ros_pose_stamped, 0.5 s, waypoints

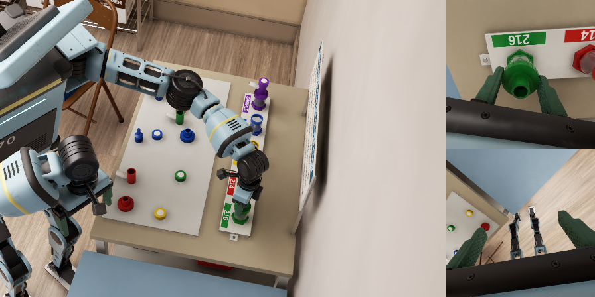R 495 -62 426, 0 0 -100, 0 -100 0, 110. L 601 432 82, 0 0 -100, -29 96 0, 51. Base. Camera 1117 -453 1534, -38 53 -76, 73 68 11
right_pose: {position: {x: 0.4948, y: -0.0621, z: 0.4259}, orientation: {x: -1.000, y: 0.000, z: 0.000, w: 0.000}}
right_gripper: {position: 0.1100}
left_pose: {position: {x: 0.6007, y: 0.4318, z: 0.0818}, orientation: {x: 0.148, y: -0.989, z: 0.000, w: 0.002}}
left_gripper: {position: 0.0510}
base: {forward: 0.0000, left: 0.0000, turn_left: 0.000}

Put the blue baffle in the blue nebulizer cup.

right_pose: {position: {x: 0.4949, y: -0.0620, z: 0.4258}, orientation: {x: -1.000, y: 0.000, z: -0.001, w: 0.000}}
left_pose: {position: {x: 0.6003, y: 0.4318, z: 0.0826}, orientation: {x: 0.144, y: -0.990, z: -0.001, w: 0.002}}
left_gripper: {position: 0.0680}
base: {forward: 0.0000, left: -0.0001, turn_left: 0.000}
